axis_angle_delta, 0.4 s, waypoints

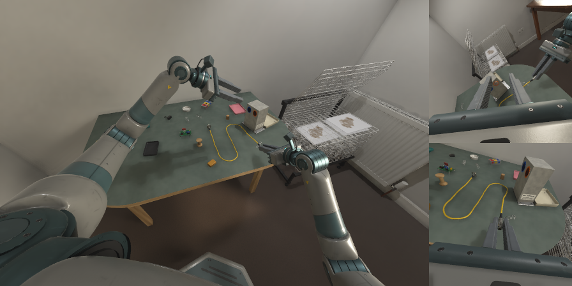R 673 -54 69, 65 51 -57, 65 -76 6, 13. L 712 104 301, 50 -72 -47, -86 -35 -38, 45. Base. Camera 133 26 594, 67 21 -71, 30 -95 0

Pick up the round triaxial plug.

right position: 2.9 0.6 12.2; rotation: -0.12 -0.21 0.97 31.1; gripper: 0.0
left position: 0.0 0.0 0.0
base: 0.0 0.0 0.0
